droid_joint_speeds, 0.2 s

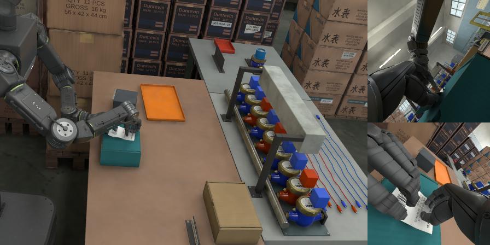R joints 55 27 -62 80 79 -62 -35, 552 -40 931, 0 1 -100, 25 97 1, 17, tips 14 25 103, 17 55 105, 4 55 104, -11 57 103, -23 59 92. L joints 28 17 -80 102 116 66 -101, 483 -64 952, 85 -7 -52, -48 29 -83, 33, tips 13 -14 104, 21 -59 105, 3 -59 105, -10 -56 102, -24 -61 92. Torso joints 791. Base. Camera 526 -1578 2053, 14 82 -55, 98 -5 18

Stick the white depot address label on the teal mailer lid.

[0.00, 0.00, 0.00, 0.00, 0.00, 0.00, 0.00, 0.70, 0.000, 0.000, 0.000, 0.000, 0.000, 0.000, 0.000, 0.012, 0.000, 0.000, 0.041, 0.001, -0.001, 0.040, 0.001, 0.00, 0.01, 0.00, 0.02, 0.01, 0.00, -0.01, 0.45, 0.000, 0.005, 0.000, -0.007, 0.003, 0.002, 0.000, 0.000, 0.000, 0.000, -0.026, -0.003, 0.000, 0.000, 0.000, 0.000, 0.000, 0.000, 0.00]
